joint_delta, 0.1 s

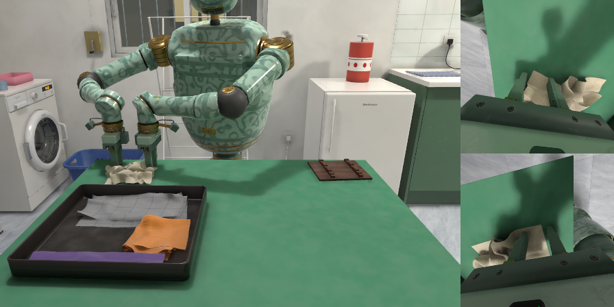R joints 70 46 -78 110 101 -107 -19, 442 -203 14, -1 -1 -100, -90 -44 1, 38. L joints 79 -2 -93 85 102 -105 52, 406 -85 13, 0 0 -100, 94 34 0, 41. Torso joints 282. Base. Camera 1291 643 479, -84 -41 -36, -44 90 -1

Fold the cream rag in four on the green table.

R498498500496498502497501 L498499500497498502497499 B500500500
